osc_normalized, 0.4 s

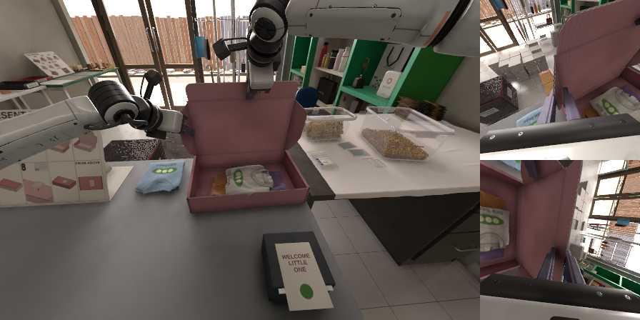R 697 -95 1111, 77 1 -64, 64 1 77, 22. L 685 109 991, 74 -30 -60, -37 -93 0, 18. Base. Head -6 36. Camera 157 -9 1249, 80 -8 -59, -10 -99 0

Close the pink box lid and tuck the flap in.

[0.000, 0.000, 0.000, 0.000, 0.000, 0.000, 0.68, 0.000, 0.000, 0.000, 0.000, 0.000, 0.000, 0.88, 0.000, 0.000, 0.000, 0.000, 0.000]
